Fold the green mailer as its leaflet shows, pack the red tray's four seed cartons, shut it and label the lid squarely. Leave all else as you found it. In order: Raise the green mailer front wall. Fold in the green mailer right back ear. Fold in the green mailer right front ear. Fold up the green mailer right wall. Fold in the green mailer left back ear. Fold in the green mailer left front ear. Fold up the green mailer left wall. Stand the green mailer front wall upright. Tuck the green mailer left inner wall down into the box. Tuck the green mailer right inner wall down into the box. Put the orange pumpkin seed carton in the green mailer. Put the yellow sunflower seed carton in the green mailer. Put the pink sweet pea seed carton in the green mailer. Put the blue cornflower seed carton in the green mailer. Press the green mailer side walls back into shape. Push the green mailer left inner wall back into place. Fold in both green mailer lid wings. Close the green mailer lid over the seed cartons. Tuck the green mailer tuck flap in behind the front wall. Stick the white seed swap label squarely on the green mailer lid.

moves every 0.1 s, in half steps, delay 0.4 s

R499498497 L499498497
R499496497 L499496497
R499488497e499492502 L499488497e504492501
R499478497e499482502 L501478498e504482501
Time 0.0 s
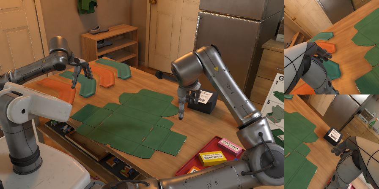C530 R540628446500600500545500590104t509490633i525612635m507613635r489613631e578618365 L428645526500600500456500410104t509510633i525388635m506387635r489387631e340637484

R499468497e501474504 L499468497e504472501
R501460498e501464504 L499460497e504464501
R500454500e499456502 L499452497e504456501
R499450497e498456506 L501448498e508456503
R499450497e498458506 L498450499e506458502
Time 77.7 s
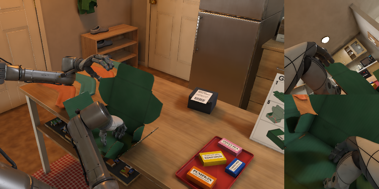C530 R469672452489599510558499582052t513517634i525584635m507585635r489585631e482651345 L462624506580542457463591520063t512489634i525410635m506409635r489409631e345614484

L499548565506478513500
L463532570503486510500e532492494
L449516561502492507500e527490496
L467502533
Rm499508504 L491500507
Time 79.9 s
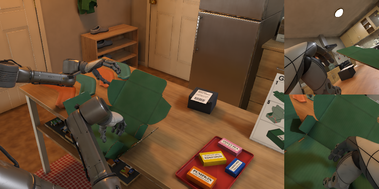C530 R469667451488599509558500581052t513518634i525583636m507589637r489584631e483650347 L464642534580557481442581501065t512490634i525408635m506408635r489408631e358615482

R437500449512506477500t500502500m500496500e478518497 L471500498466494514500
R442532448513504481500t500506498i499494498m500497499e478528473 L472498495468494514500
R449548453513502486500t500499500i500499500m500499500e480532461 L471500492468496514500
R468554470510500491500t500501500i500499500m500499500e488526460 L476502490468496514500
R490556492506500496500t500510498i500495499m500497500e497516467 L479506488468494514500
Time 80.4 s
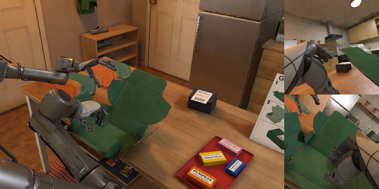C530 R454648441513597519562477575024t515531634i525570636m507571635r489571631e480649354 L455642534573558464432567471101t509507634i525390635m506391635r489390632e345611485

R509552511t500499500i500501500m500499500e506506477 L479510487466494514500
R520546522t500498501 L479512480466496514500
R525544526 L481512476468496514500
R523540525 L484514473468496514500
R516524514m500501500 L484518471468496514500
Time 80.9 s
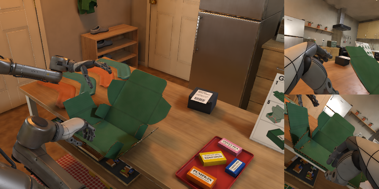C530 R445660434523594527561465571017t516534634i525566635m507568635r489570631e476656346 L448643532568555452427548452102t509508633i525389635m506390635r489389632e336607487

L485518469468494514500
L485518469468494514500
R499498497 L485518469466496514500
L487518470466496514500
L488520468468496514500
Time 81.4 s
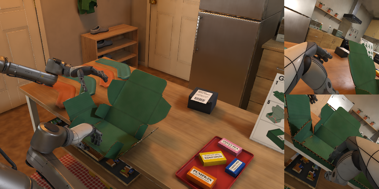C530 R451670441523594527561465571020t516532634i525568635m507568635r489570631e477656343 L444647526564546438425521438102t509508633i525389635m506390635r489389632e330603488

L486520468468496514500
L485518469468496514500
L485518469467496516500
L487518470468496514500
L491510482480496508500
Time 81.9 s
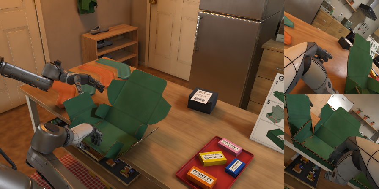C530 R451670441523594527561465571020t516532634i525568635m507569635r489570631e477656343 L440652518562533429427491432102t509508633i525389635m506390635r489389632e326600489

L496502492
L499498497
hold
hold
hold
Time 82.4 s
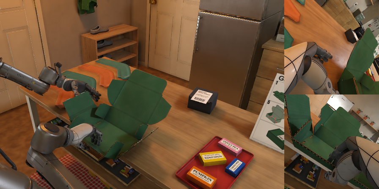C530 R451670441523594527561465571020t516532634i525568635m507569635r489570631e478656343 L436657512563520424433464435102t509508633i525389635m506390635r489389632e324598489

R501498496 L501496496
L503496497
R501498496
hold
L499498497
hold
R499498497503500499500t501504500i500497500m500497500r500497500
R499498497503498497500t501506500i500496500m500496500r500495500
R501500498i500496500m500496500
Rt501505500i500495500m500495500r500495500
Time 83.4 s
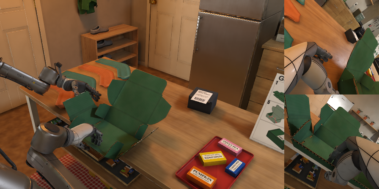C530 R451670441523594527561465571020t516532634i525568635m507569635r489570631e478656343 L437657512562520424433464435102t509508633i525389635m506390635r489389632e324598489

Rt501505500i500496500m500496500r500495500
Ri500495500m500495500r500495500
Rt501505500i500495500m500495500r500495500
Rt500503500i500499500m500495500r500495500
R502498501497500503500t501509497i499495498m500498499
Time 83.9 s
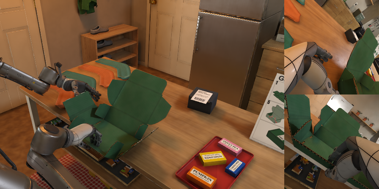C530 R451670441524593528559463571010t517538634i525564635m507564635r489564631e478656342 L437657512562520424433464435102t509508633i525389635m506390635r489389632e324598489

R508498507488502511500t502520492i498489495m499496497r500497499
R511498510480502516500t503528486i497485493m499493495r500495498e505486527
R513496513476500519500t503526487
R514496513478500520500t503526488i497486494m500493497
R515496512479500518500t502526488
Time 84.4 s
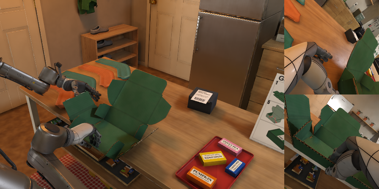C530 R451670441522594527560465572000t517543635i525560635m507560636r489558632e478655343 L437657512562520424433464435102t509508633i525389635m506390635r489389632e324598489

R515498512479498518500t502526488
R516500514479498518500t502526488
R516500514477498517500t502526488
R516502514477498517500t502526488
R517502512479498518500t502527488
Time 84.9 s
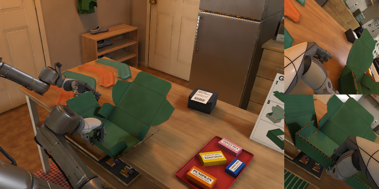C530 R454669444506600507564491576000t518544634i523559635m507558634r489556631e479652350 L436657512562520424433464435102t509508633i525389635m506390635r489389632e324598489

R519504513479496518500t502527488e509478530
R519506513477496517500t502527488e510474531
R519506513477496517500t502527488m500496498
R514506509483496513500t502527488
R507506504t502527488
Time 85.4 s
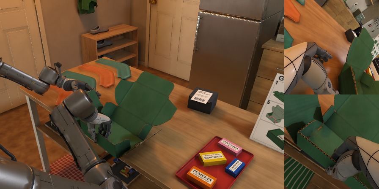C530 R457669447491599489562514577000t517544634i523558635m507558634r489555631e479648357 L436657512562520424433464435102t509508633i525389635m506390635r489389632e324598489

Rt502527488
Rt501527488i499487495
Rt501527488m499495498
Rt501527488 L515500499497500501500
Rt501527488 L541504497497496503500
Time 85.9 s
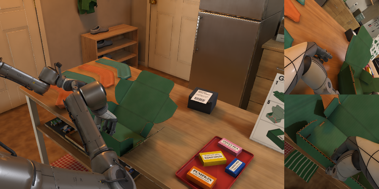C530 R460669450480594473556534576000t517543634i523558635m507558634r489555631e481643364 L437657512562520424433464435102t509508633i525389635m506390635r489389632e324598489

Rt501527488 L561506494495494502500
Rt501527488m500496498 L566508493494494504500
Rt501527488 L563504490491496507500
Rt501527488 L561500483486498510500
Rt501527488 L558496473482502511500
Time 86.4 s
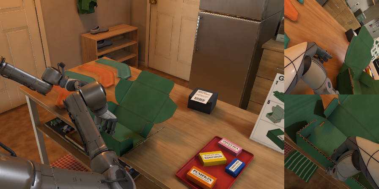C530 R460669450480594473556533576000t517543634i524558635m506557634r489555631e481643364 L440657512563519425434463435102t509508633i525389635m506390635r489389632e327598489

Rt501527488 L553492468479506512500e577478499
Rt501527488 L549490468478510509500e578478493
Rt501527488 L547492468482510502500e573496489
Rt501527488 L533494465490508499500
Rt500527488 L509492461499504496500
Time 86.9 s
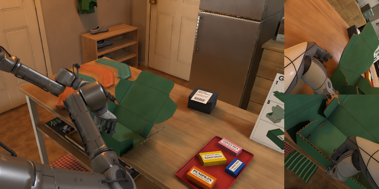C530 R460669450480594473556533576000t517543634i524558635m506557634r489555631e481643364 L457658508563515424438451439103t509508633i525389635m506390635r489389632e342599489

Rt500527488 L487492459507502492500
Rt500527488 L474492459512500489500
Rt500527488 L469490462514498490500
Rt500527488 L471488462517498489500i499501500
Rt500527488 L476488464516496491500
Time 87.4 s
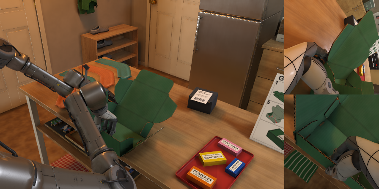C530 R460669450480594473556533576000t517543634i524558635m506557634r489555631e481643364 L466656500557506418434443450103t509509633i525389635m506390635r489389632e354596488

Rt500527488 L483490469515490494500
Rt500527488 L493494472515484499500t500499500
Rt500527488 L502498475518480502500r500503500
Rt500527488i498488495m500497499 L506502477520480503500t500499500r500504501
Rt500527488 L507508479522480503500r500505501
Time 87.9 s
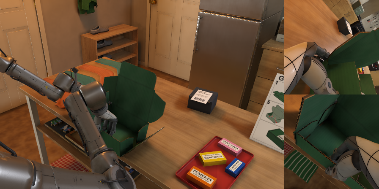C530 R460669450480594473556533576000t517543634i524558635m506557634r489555631e481643364 L459654491559512420431456442103t509508633i525390635m506388635r489387631e337597490

Rt500527488 L505512479523482500500t500499500m500502500r500506501
Rt500527488 L505516480525484496500t500498500
Rt500527488 L503516486521486495500t500497500
Rt499527488 Lr499505501
Rt499527488 L502508494m500499500
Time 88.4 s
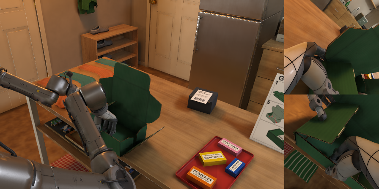C530 R460669450480594473556533576000t517543634i524558635m506558634r489555631e481643363 L459654486571527435443469424102t509507633i524390635m506389635r489386631e325609486

Rt499527488
Rt499527488
Rt499527488
Rt499527488 Lr499505502
R503504499t499514495i499494498m500498500r500499500
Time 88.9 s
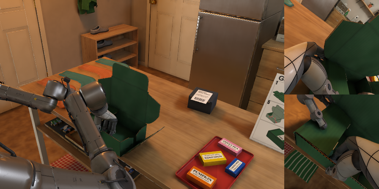C530 R460669450480594473556533576000t517543634i524558635m506558634r489555631e481643364 L459656485576532444448479417100t509507633i524390635m506390635r489388631e321624479

Rt500501500i500499500m500499500r500499500
Rt500499500i500501500m500501500r500501500
hold
Rt500501499i500502500m500502500r500502500
Rt500500499m500502500r500502500
Rt499496499i500506500m500505500r500506500 Lr499504500
Rt499491499i500509500m500509500r500509500
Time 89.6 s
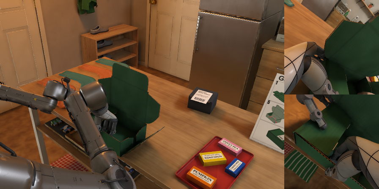C530 R460670450480594473556534576002t517540635i524559635m507558634r489555631e481643364 L459656485576532444448479417101t509507633i524390635m506389635r489389632e321624479

Rt498488500i500512500m500512501r500514500
Rt498489501i500512501m500513501r500510500
Rt498490501i500512501m500512501r500511500
Rt498490500i500511500m500511500r500512501
Rt498489500i501515500m500511500r500513501
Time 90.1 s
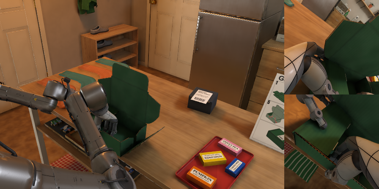C530 R460670450480594473556534575015t516534633i524566635m507565634r489563631e481643364 L459656485576532444448479417101t509507633i524390635m506389635r489389631e321624479

Rt498489500i501519500m500513500r500514500 Lr499503501
Rt499491500i501520500m500513500r500511500
R501502498i501519499m500511500
Ri501518499m500509500 Lt500498501
Ri501516499
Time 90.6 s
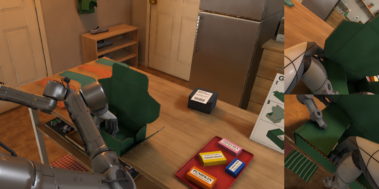C530 R460670450480594473556534576048t513518634i524580635m507583635r489583632e481643364 L459656484576532444448479417101t509506633i524390635m506389635r489389631e321624479

Rm500505501
hold
Ri501513500
R501506496m500503501
R502486494503498499500i501512500
R502452488511496493500i501511500m500501501
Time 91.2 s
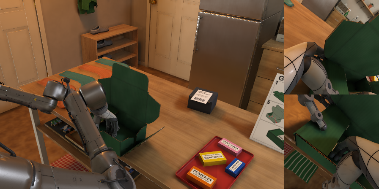C530 R460669450480594474556533576066t512511634i525592634m506593635r489592632e481643364 L459656484576532444448479417100t509506634i524390635m506389635r488389631e321624479

R502420482517494487500i500498500m500497500
R500406477522490486500i499489501m500496500e541468491
R505416466524486487500i499488501m500496500e560458472 Lr500503501
R514438452523478489500m500498500
R524458443522472493500
R528470436521470495500
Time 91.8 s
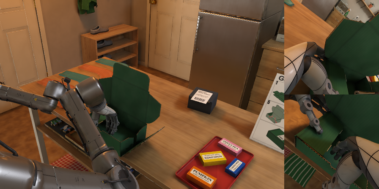C530 R460660448486597480556524580072t512511634i526603635m506595636r489592632e483641362 L459657485576532444448479417101t509507633i524389635m506389635r488389631e321624479

R529476434520470496500
R528476436520468496500e525508390
R530478436523468495500e516508385
R530478436523470495500
R532480437520470496500
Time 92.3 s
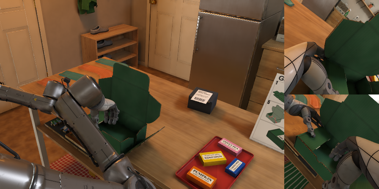C530 R464646439497600498542503591064t512511634i525591636m506591636r489592632e497636347 L459657484576532444448479417101t509507633i524389635m506389635r488389632e321624479

R535484440520468496500
R542490445520468498500
R549496449521468501500
R558506454520468503500 Lr501503500
R566516461520466505500
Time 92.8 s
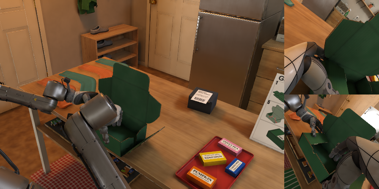C530 R473639422500598519511481597064t512511634i525591636m506591636r489592632e502636316 L459657484576532444448479417101t509507633i524389635m506389635r488389632e321624479

R575524467517466506500
R584528472516468508500e518420460
R589530474516470508500e508464488
R586528477516470508500e497520514
R582526477516468508500e493554538
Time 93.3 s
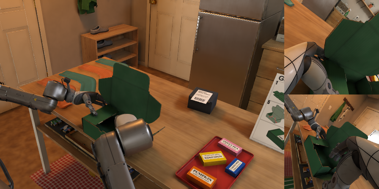C530 R486639410491593535482464591064t512511634i525591636m506591636r489592632e504622284 L459657484576532444448479417101t509507633i524389635m506389635r489389631e321624479

R579528479516464508500e497562558 Lr500502501
R571534497516464510500
R555542523512466508500
R537546551510468508500
R520546570508470507500
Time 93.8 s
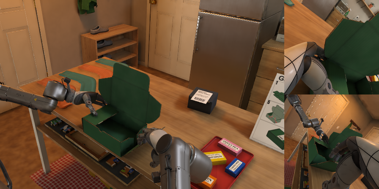C530 R507646403475586545460449576064t512511634i525591636m506591636r489592632e505617281 L459657484576532444448479417101t509507633i524389635m506389635r489389631e321624479

R506536563502476505500
R498516535499488502500
hold
R497498497 Lr499501500
hold
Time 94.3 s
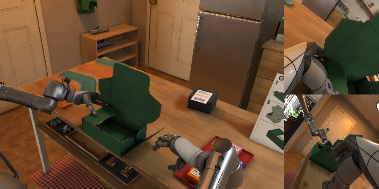C530 R521657411455577545445436553064t512511634i525591636m506591636r489592632e507628309 L459657484576532444448479417101t509507633i524389635m506389635r489389632e321624479

hold
hold
R495498502
R495498502 Lr500501500
hold
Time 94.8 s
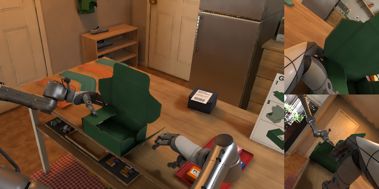C530 R520659415452576543443436550064t512511634i525591636m506591636r489592632e507629317 L459657484576532444448479417101t509507633i524389635m506389635r488389631e321625479

hold
R479494518498498499500
R458488536
R448476546499498497500e500498517
R448464541499498496500
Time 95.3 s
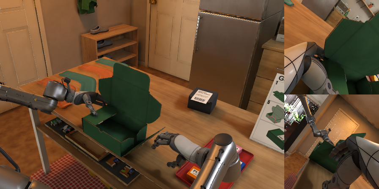C530 R520659416452577543443436551064t512511634i525591636m506591636r489592632e507629318 L459657484576532444448479417101t509507633i524389635m506389635r488389631e321625479

R451456538498500495500
R450460540497500497500
R447470543497500497500
R442482546496500494500 Lr501501500
R442496546496500494500
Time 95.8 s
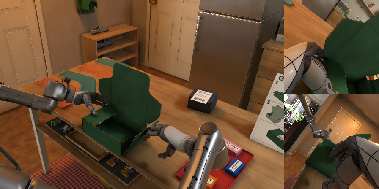C530 R511655424453578541441438551064t512511634i525591636m506591636r489592632e507628320 L459657484576532444448479417101t509507633i524389635m506389635r488389631e321624479

R445506544498500495500e495504532
R450520540496502494500e494506530
R456532536493502489500e494504530
R466540526487500483500m500501500 Li501500500r499500501
R476542515483500477500i500501499
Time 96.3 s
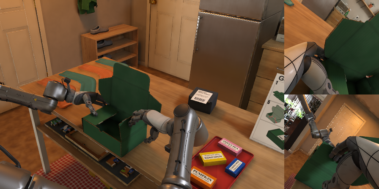C530 R497649436456582537438443553064t512511634i524590636m506591636r489592632e507628325 L459657484576532444448479417101t509507633i524389635m506389635r489389631e321625479

R489528507487500483500
hold
Lr500500499
hold
R498500499t500501500i500498501r500498500
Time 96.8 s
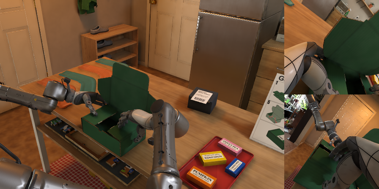C530 R488658444466590529432456558064t512511634i525591636m506591635r489592632e507627332 L459657484576532444448479417101t509507633i525389635m506389635r489389632e321624479

R491502501497500497500t501504500i500494501r500495500
R486504504493500491500
R488508504488498485500t501504500i500501500r500495500
R492512504485498482500t500499500i500500499r500496500
R496516501485500482500t500507499i500496499m500498499
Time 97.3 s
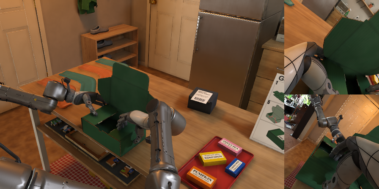C530 R488659444469591527431459559064t512511634i525590635m506592635r489591632e507627333 L459657484576532444448479417101t509506633i525389635m506389635r488388631e321625479

R498516499487500483500t500507500m500498500
R501516498488500485500t500507499i500495500
R501514498491500489500t500506500i500495500m500497500r500498500
R503512497493500489500t500506499i500495500r500497500
R503512497493500489500t500505500m500496500r500497500
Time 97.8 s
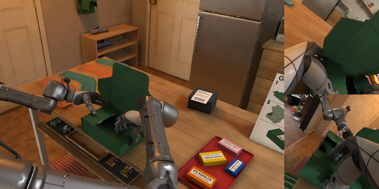C530 R486662445480597517426474562059t513514634i525587635m506591635r489584632e508623336 L459657484576532444448479417101t509506633i525389635m506389635r488388631e321625479

R503510497493500491500t499505500i500496500m500497500r500497500
R503508497494500492500t499504500i500496500m500497500r500497500
R504508495494500492500t499504500i500495500m500497500r500497500
R506506494494500494500t499504499i500495500m500497500r500497500
R506504494494500494500t500504499m500497500r500497500
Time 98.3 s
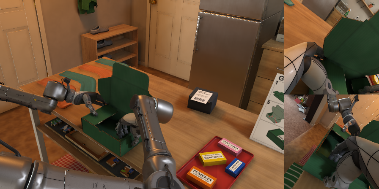C530 R487666444491599507424489564046t514521634i525581635m506586635r489581632e509621339 L459657484576532444448479417101t509506633i525389635m506389635r488388631e321625479

R506504494496500494500t500504500i499496500m500497500r500497500
R506502494498500495500t500503500m500497500r500497500
R506500496t500503500i500496500
Rt500504499i500495499m500497500r500497500
Rt500505499i500494499m500497500r500497500
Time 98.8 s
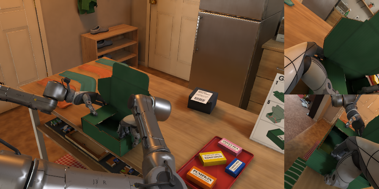C530 R489668443497600502424497564036t515527633i525577635m506581635r489576632e509619341 L459657484576532444448479417101t509506633i525389635m506389635r488388631e321625479

Rt500506499i499493499m500496500r500497500 L499498497
Rt500506499i499493499m500497499r500497499
R499498497t500507498i499493498m500497499
Rt500509498i500493498m500497499r500497500 Lr500501501
Rt500509498m500497500 Li499501500
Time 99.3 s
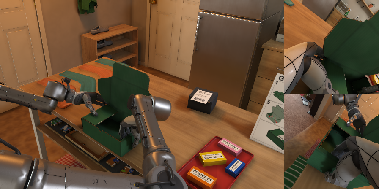C530 R490669442499600501424499564028t516532633i525574635m506577635r489573632e510619341 L459657484576532444448479417101t509506634i525389635m506389635r488388631e321625479

Rt500510498i500494499
Rt500511497i499493499m500497500r500498500
Rt500512496i499492498m500497499 Li500501501
Rt500513496i499492498m500496499r500498500
Rt500514496i499492498r500498500 L501500498
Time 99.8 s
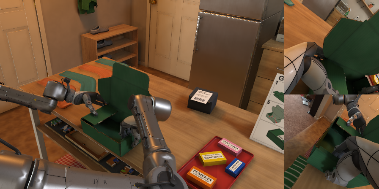C530 R490669442499600501424499564019t516536632i525568634m506573634r489569631e510619341 L459657484576532444448479417100t509506634i525389635m506389635r488388631e321625479

Rt500514495m500497500
R498498499t500515495i499492498m500497500r500497500
R501498498498500499500t500516494i499491497m500497499 Li500503501
Rt500517494i499490497m500497499r500497500
R501498498t500517493i499488496m500497499
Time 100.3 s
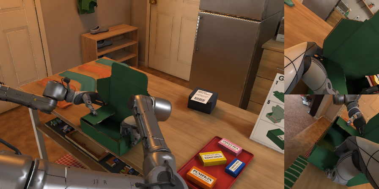C530 R490669442499600501424499564009t517541632i524563634m506568633r489566632e510619340 L459657484576532444448479417101t509506634i525388635m506389635r488389632e321624479

R500498500501500498500t500518493m500497500r500495498
Rt500520492i498486495m500496500r500494498 Li501503501
Rt500521491m500496499
Rt500523490i498485495m500495499
Rt500525489i498484494m500495498 Lt500498501i500501500m500501500r500499500
Rt500526488 L485496514t501495501i500499500m500504500r500503500
